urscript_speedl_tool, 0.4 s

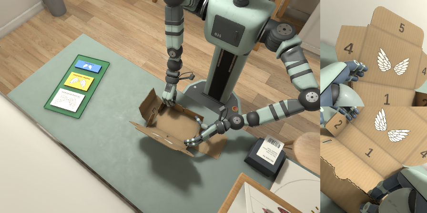R 37 978 552, 19 97 -16, -52 -4 -85, 0, tips 14 32 104, 17 41 104, 7 42 104, -11 42 102. L 106 938 401, -87 27 40, 42 1 91, 81, tips 12 26 94, 18 -104 95, 3 -105 96, -11 -105 93. Base. Camera 1878, -2 88 48, 100 3 0

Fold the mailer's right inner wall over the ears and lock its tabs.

speedl(in_tool([0.000, 0.000, 0.000, 0.00, 0.00, 0.00]), a=5) # right
rq_move(255) # right
set_thumb([0.000, 0.000, 0.000]) # right
set_index([0.000, 0.000, 0.000]) # right
set_middle([0.000, 0.000, 0.000]) # right
set_ring([0.000, 0.000, 0.000]) # right
speedl(in_tool([-0.016, 0.031, 0.001, 0.01, 0.00, 0.04]), a=5) # left
rq_move(0) # left
set_thumb([0.000, 0.000, 0.000]) # left
set_index([0.000, 0.000, 0.000]) # left
set_middle([0.000, 0.000, 0.000]) # left
set_ring([0.000, 0.000, 0.000]) # left
set_base([0.000, 0.000, 0.000])
